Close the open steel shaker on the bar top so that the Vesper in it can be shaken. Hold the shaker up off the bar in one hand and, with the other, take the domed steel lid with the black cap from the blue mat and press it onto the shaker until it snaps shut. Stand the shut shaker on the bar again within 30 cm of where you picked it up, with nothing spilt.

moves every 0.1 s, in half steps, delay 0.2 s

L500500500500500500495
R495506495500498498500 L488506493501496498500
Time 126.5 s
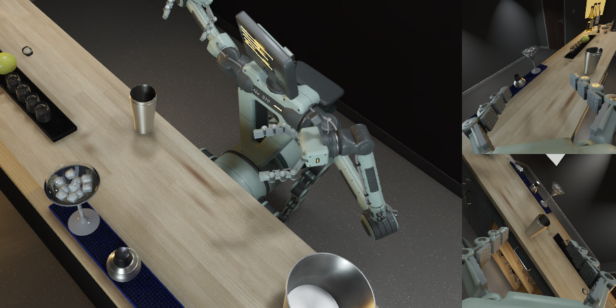C551 R494684512470546417409459509116e490717617 L545683397404528493493502600116e645739390

R487514489497494495500 L471514480502492493490
R477526481494490491500 L449522467505488486500
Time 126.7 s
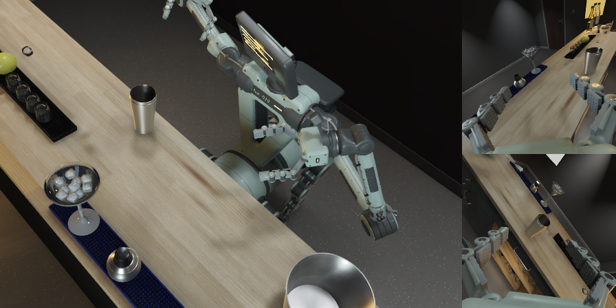C551 R494684512470546416409459509116e490717617 L545683397404529493493502600116e645739390

R470536476491486488500 L432530459508484482485
R465540473490484486500 L423534455508480482500
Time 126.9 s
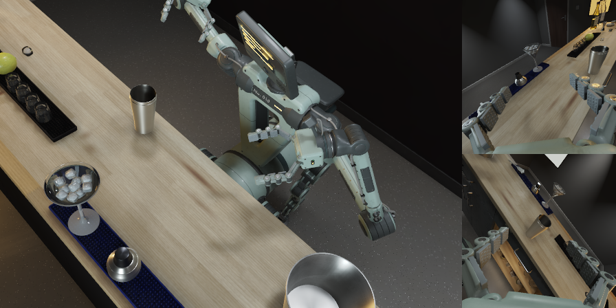C551 R491686510475545414408462506116e484723614 L539686393407534489488500599114e640737389

R462542470490484484500 L422536451508478482491
R461544468490484484500 L424536448510478481500
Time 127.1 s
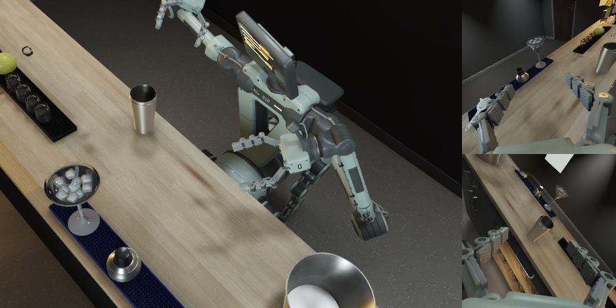C551 R489690508481544412406466503116e479727611 L533688390409540485483499599101e636736388

R461546468490484484500 L422536449509478479494
R461546468490484484500 L422536451507478480500
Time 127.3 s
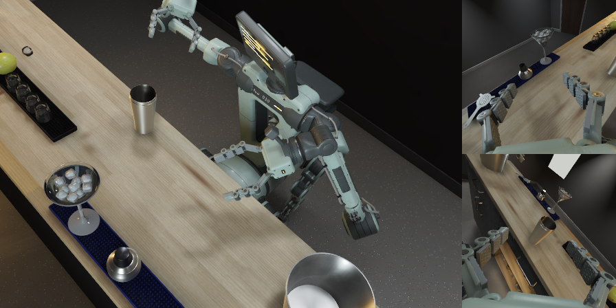C551 R484694505490541409404472498116e470738602 L525692384414547479475497597096e628734386

R462544470490484484500 L423534453508478482494
R462544470490482486500 L424536450508478482500
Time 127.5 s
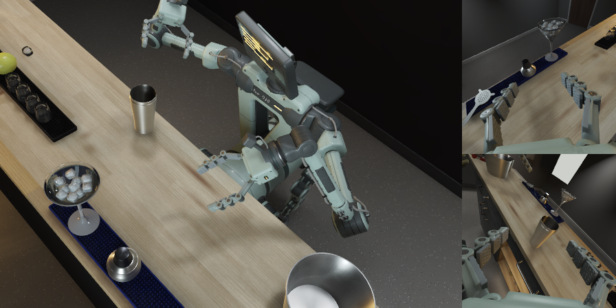C551 R480699501498537407403478493116e464751592 L516696378420554475467496594090e619731386

R462544470490482486500 L424536448508478482495
R461544468492484483500 L422534449508478482500
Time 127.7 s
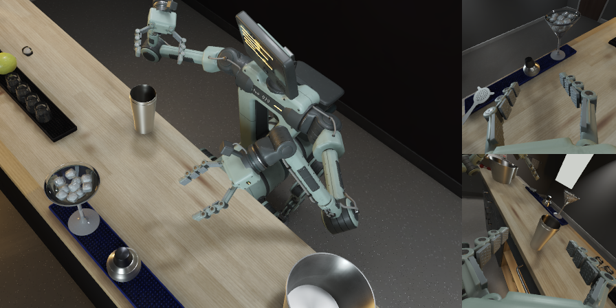C551 R475706497509532406402484485116e462767580 L506701372428563469457495590085e606726387

R462542470492484483500 L422536451507478480494
R464542472490484486500 L425534452506480482500
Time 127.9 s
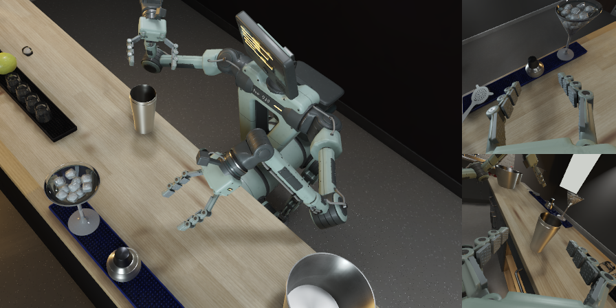C551 R471710493517528406403490479116e464775575 L497705366436569466450496586081e597723389

R467538473491486488500 L425532452506480482494
R472530478493490489500 L436528458506482484500
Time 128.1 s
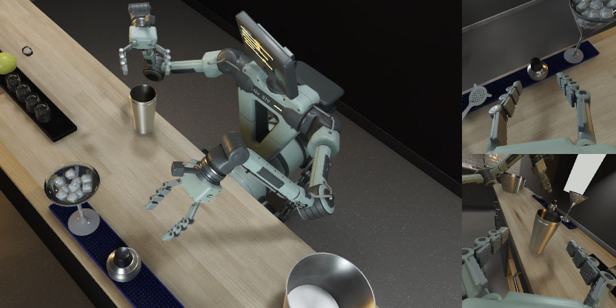C551 R467714491523525406403494475116e465778573 L491708362442574464445497583075e592720391

R480524484494492491500 L452522470503486489500
R489514490497496495500 L473512482501492496500
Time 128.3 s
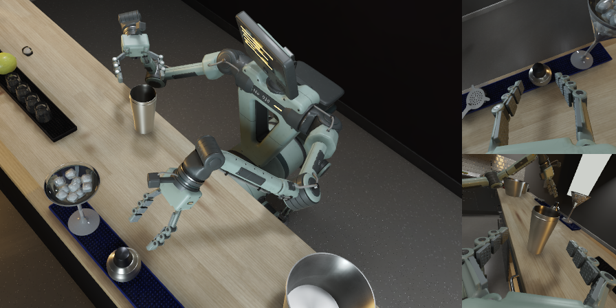C551 R464718488529520407405497470116e467784569 L483712357451579463439499579070e581716396

L490504492500496500500
hold
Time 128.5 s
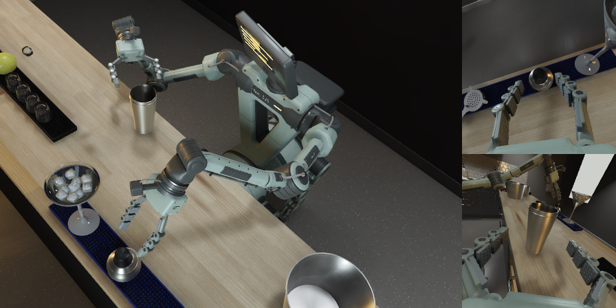C551 R462720486533517407406500467116e468787567 L478714354455581462435500576070e573712401

hold
R501500498500500500488 L498502499
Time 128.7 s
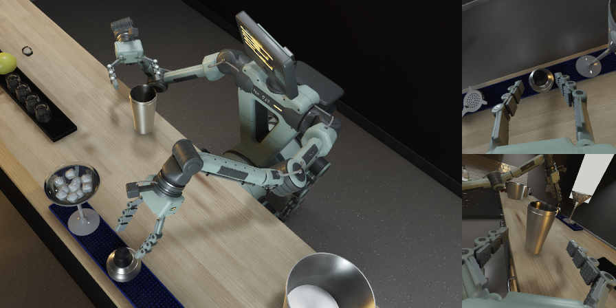C551 R462721486533517407406500467116e468787566 L478714354456581462435500576070e571711403

R506502484 L494510493
R512504466 L489520490
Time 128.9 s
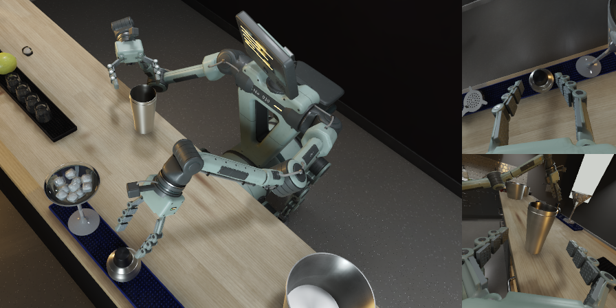C551 R462721486532517407406500467116e468787566 L478714354455581462435500576070e571711403

R516508449 L485530487
R520510440 L482532486
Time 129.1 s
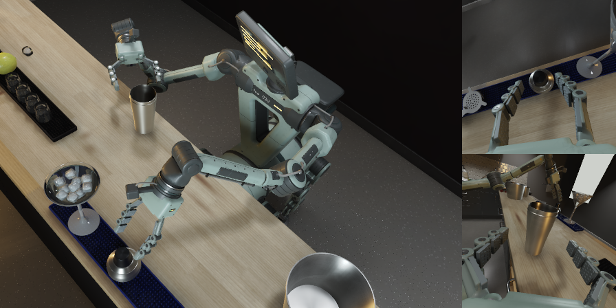C551 R463721482533518407406500467116e468787565 L477716352455581462434500576070e571712403

R521510443 L485528487
R517510451500500500460 L487524489500500500460
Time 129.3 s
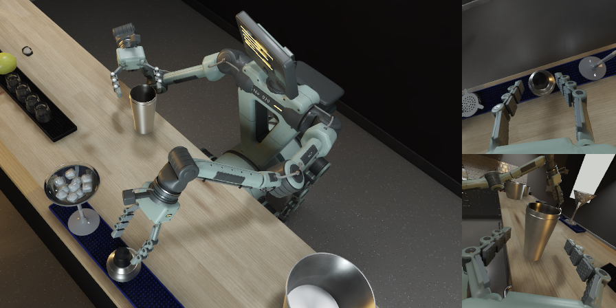C551 R465722476533518407406500467104e468788563 L475720351455581462435500576070e569714403

R513508462500500500460 L490518492500500500460
R510504475498500500460 L492514494500500500460
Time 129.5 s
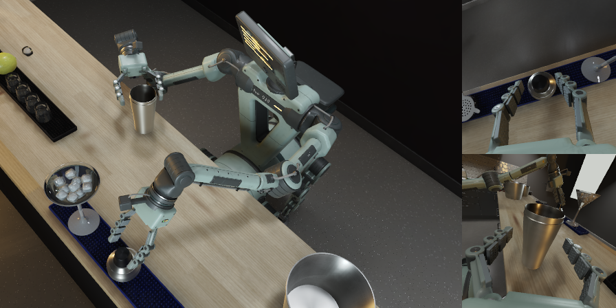C551 R467723470533518407406500467099e468788561 L473722350455581462435500576070e568715404

R505502488498500500460
R501500498500500500460 L498502500498500500460
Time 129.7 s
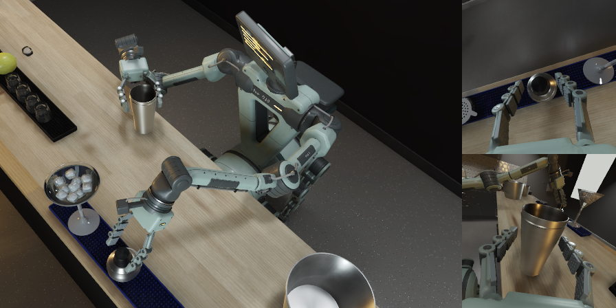C551 R469724467533518407406500467075e467788559 L472724349456581462435500576062e567715404

R500500500500500500490 L500500500498500500460
R500500500500500500490 L500500498500500500463
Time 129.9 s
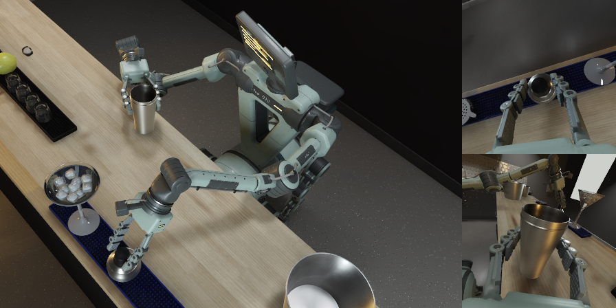C551 R469724467533517407406500467072e467788559 L472724349455581461435500576037e568715404

R500500498500500500490
L500500500
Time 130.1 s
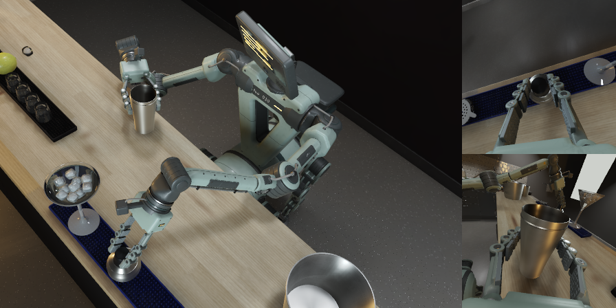C551 R469724467533517407406500467072e467788559 L472724349455581461435500576037e568715404

hold
hold
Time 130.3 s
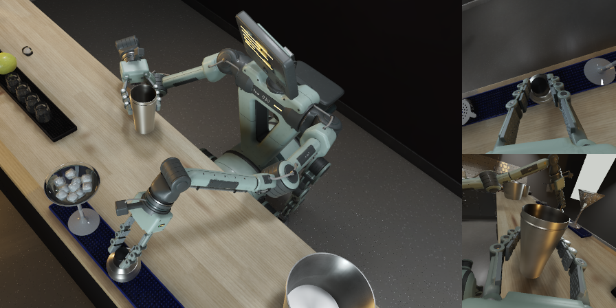C551 R469724467533517407406500467072e467788559 L472724349455581461435500576036e567715404

hold
R500488500 L500474502500504500500
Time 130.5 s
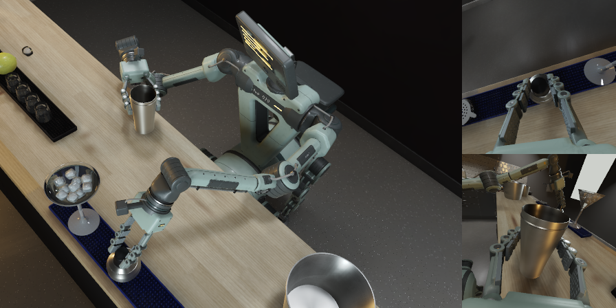C551 R469724466533517407406500467072e467788559 L472724349455581461435500576036e568715404

R500474500 L502446510500508500500
R504460499 L505426536500510500500
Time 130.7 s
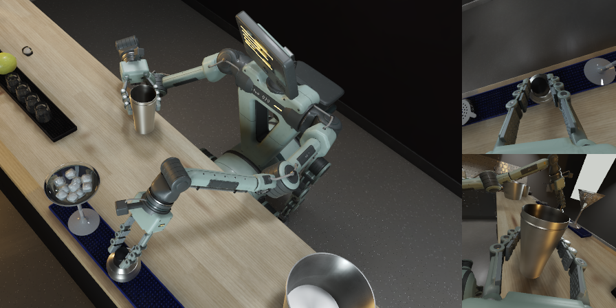C551 R469724466533518407406500467072e467788559 L472724349455581461435500576036e568715404

R509454496 L508422560500512500500
R517456484 L511432580500514500500
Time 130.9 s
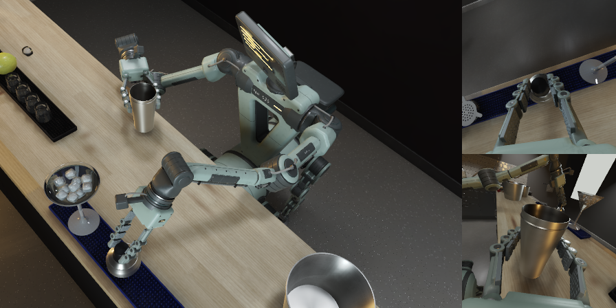C551 R469719466533518407406500467071e465784558 L473715352454581464438500579036e566709407

R527462475e482474469 L515444589500514500500
R535474467 L516448593500514500500
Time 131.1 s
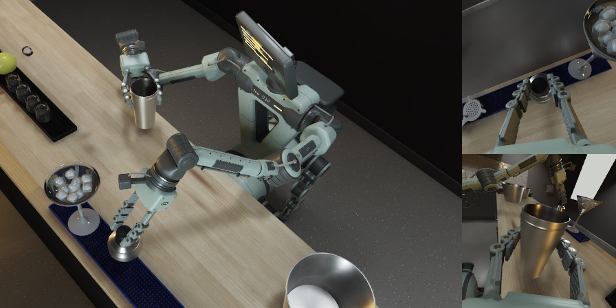C551 R471714465533518407406500466071e462780556 L474707361452581466443500582036e568706407

R539482464 L515448595502514500500
R541488463 L515450597502514500500
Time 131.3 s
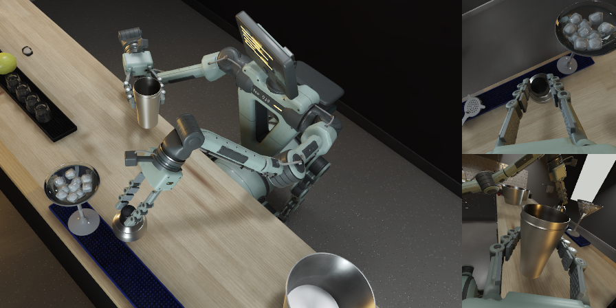C551 R473712462533518407406500467071e461779554 L475703368450580467446501584036e569706406

R539492464 L515450597502514500500e498484511
R535494467 L515450595502514500500
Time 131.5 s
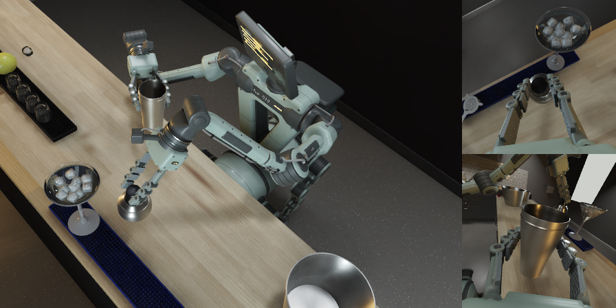C551 R478710458533518407406500467071e460777551 L476697379449580470450500587036e571704406

R531494474 L515450595500514498500
R524494480 L515448597500514500500e501464520
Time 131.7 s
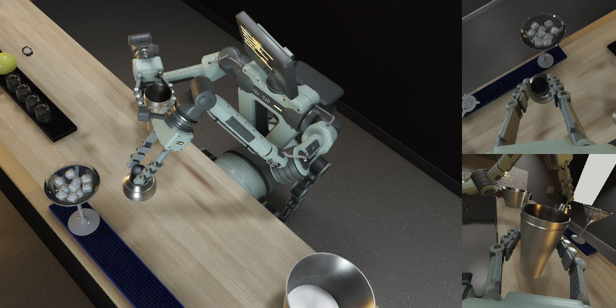C551 R483710453533518407406500467071e459776546 L478690392447581474456500590036e571701408

R517494486 L515448597500514500500e514450523
R510498491 L515450597502514500500e517444529
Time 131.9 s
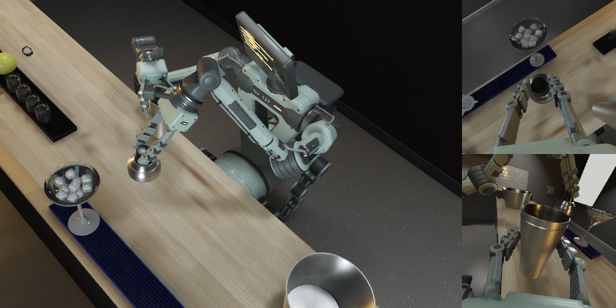C551 R486709450533518407406500467071e459775544 L480684402446580476461500592036e571697410

L515454597502514500500e516446531
L514462602500514500500e511456528
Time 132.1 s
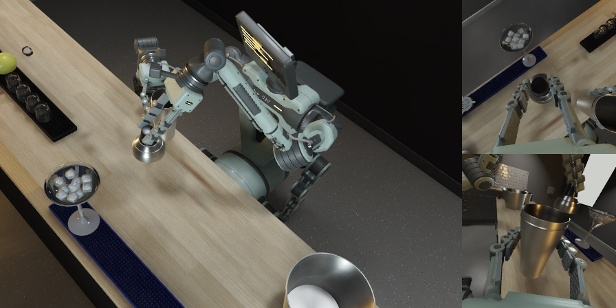C551 R487709449533518407406500467071e459774544 L481680410445581478465501593036e572694412

L515470603500514500500e513460528
L517482603502514500500e508470523
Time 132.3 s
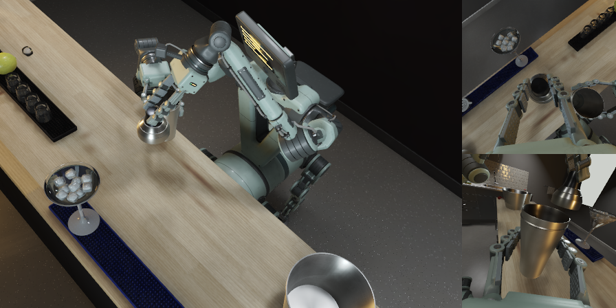C551 R487709449533517407406500467071e459774543 L483674424444581482471500596036e574686417

L518490599502514500500e500482518
L513498581500512500500e504484516
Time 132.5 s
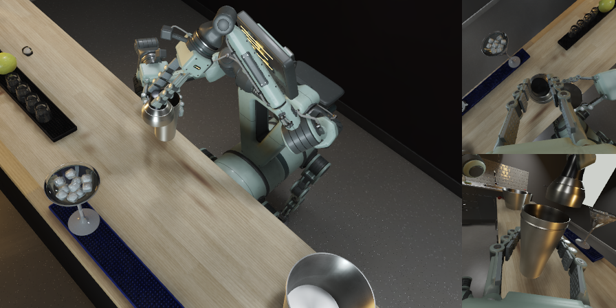C551 R487709449533517407406500467071e459775543 L484673433443581484474501597036e575684418

L508502560500508500500e509484512
R500498500 L505502530e508488506
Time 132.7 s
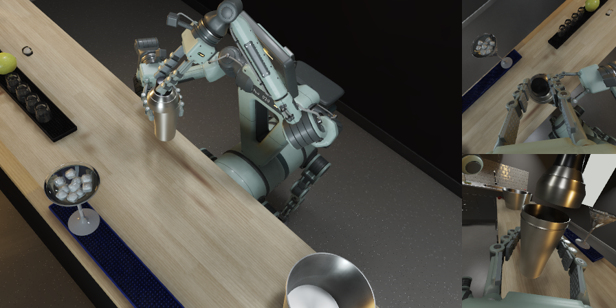C551 R487709449533517407406500467071e459774543 L486672443442581487479500598036e575682420

L502500508
hold
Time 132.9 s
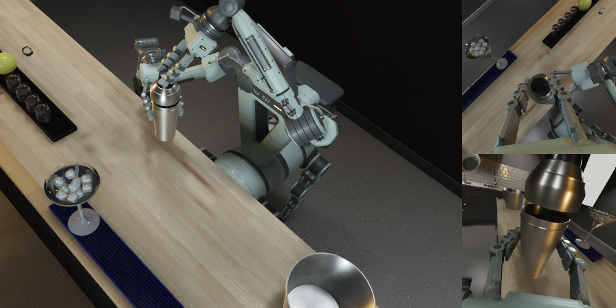C551 R487709449533517407406500467071e459775543 L487672449442581488481501598036e576680422

hold
L506508490509500504500
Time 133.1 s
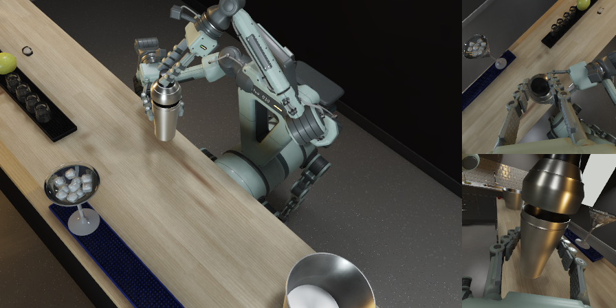C551 R487709449533518407406500467071e459774543 L487672449442581489482500598036e576679422

L510516481518500508500
L508516482516500506500
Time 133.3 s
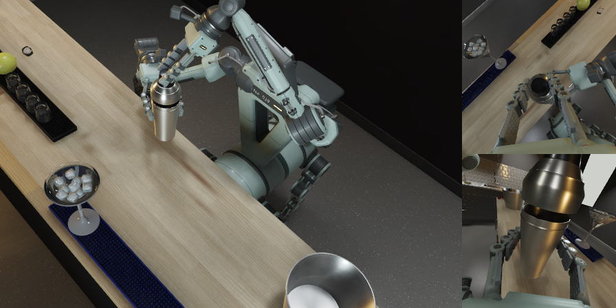C551 R487709450533517407406500467071e459774543 L487673449441580491482498598036e577680420

L501512496
L498506509
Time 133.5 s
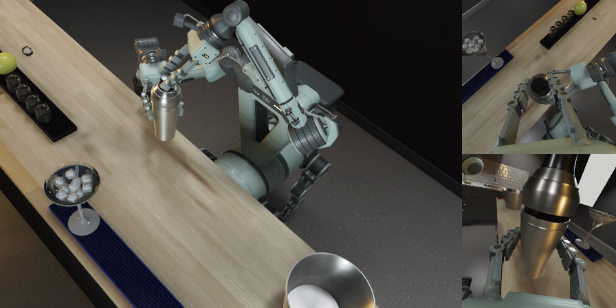C551 R487709449533518407406500467071e459774543 L488674446439579496482491598036e578682417

L498504509498500499500
L498504509491500496500
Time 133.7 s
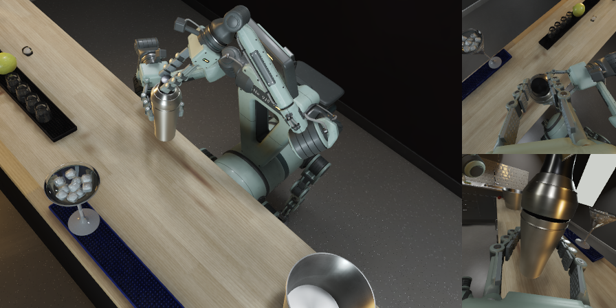C551 R487709449533517407406500467071e459774543 L488676447439579496482490598036e579684415

L497508511484500494500
L498516511487500497500
